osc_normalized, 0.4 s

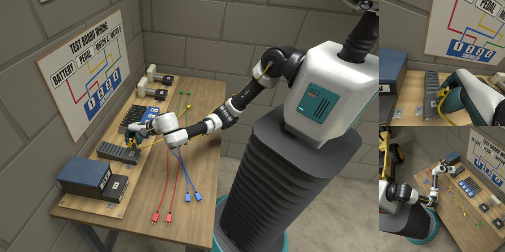R 483 -463 106, 39 -10 -92, 21 -96 20, 5, tips 14 33 124, 16 60 125, 6 45 62, -10 43 56, -22 42 51. Base. Camera 700 128 782, -50 -54 -68, -77 64 6

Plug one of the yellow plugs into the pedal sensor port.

[0.005, -0.009, -0.004, -0.104, 0.166, 0.527, 1.00, 0.000, 0.000, 0.000, 0.000, 0.000, 0.000, 0.000, 0.000, 0.000, 0.000, 0.000, 0.000, 0.000, 0.000, 0.000, 0.000, 0.000, 0.000]
